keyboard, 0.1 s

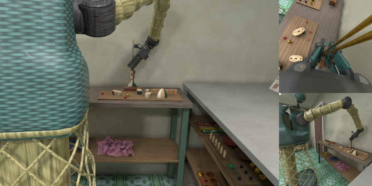R -47 286 1682, -63 78 -4, -5 1 100, 12. Base. Camera 463, 1 28 96, 100 -3 0

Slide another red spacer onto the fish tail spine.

> f1 w1 z13
